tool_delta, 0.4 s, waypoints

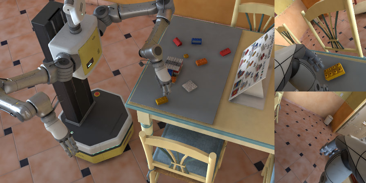R -407 1323 793, 0 100 0, 64 0 -77, 104, tips 9 -10 133, 25 112 135, 7 113 135, -11 113 131. L 35 1527 1235, 1 100 1, -49 0 87, 40, tips 14 -24 133, 25 -80 135, 7 -80 135, -11 -44 70. Base. Camera 1608, -6 78 63, 100 7 0

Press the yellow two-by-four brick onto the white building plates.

R500500500 L524477504500501517505t499504501i500499500m500498501r500501501 B500500500
